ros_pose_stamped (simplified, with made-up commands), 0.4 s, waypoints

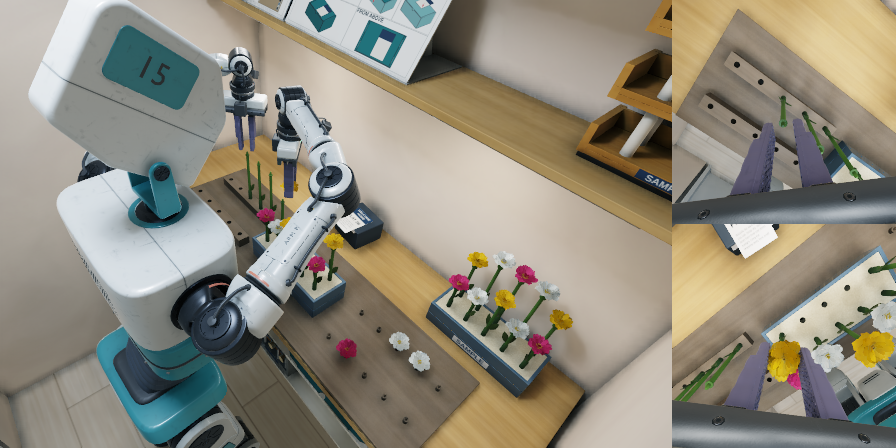R 447 94 257, 0 0 -100, -74 -67 0, 35. L 478 345 252, 0 0 -100, 67 -74 0, 24. Base. Camera -105 -583 945, 55 49 -68, 72 -69 9
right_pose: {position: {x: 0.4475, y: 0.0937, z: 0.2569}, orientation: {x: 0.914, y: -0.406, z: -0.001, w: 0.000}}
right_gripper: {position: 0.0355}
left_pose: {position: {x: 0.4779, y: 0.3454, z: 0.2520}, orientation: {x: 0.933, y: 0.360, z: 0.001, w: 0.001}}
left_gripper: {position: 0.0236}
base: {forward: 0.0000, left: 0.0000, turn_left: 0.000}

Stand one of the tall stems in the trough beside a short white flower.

right_pose: {position: {x: 0.4341, y: 0.1104, z: 0.2368}, orientation: {x: 0.914, y: -0.405, z: 0.000, w: 0.001}}
right_gripper: {position: 0.0288}
left_pose: {position: {x: 0.4782, y: 0.3458, z: 0.2215}, orientation: {x: 0.933, y: 0.360, z: 0.000, w: 0.001}}
left_gripper: {position: 0.0156}
base: {forward: 0.0001, left: 0.0000, turn_left: 0.000}
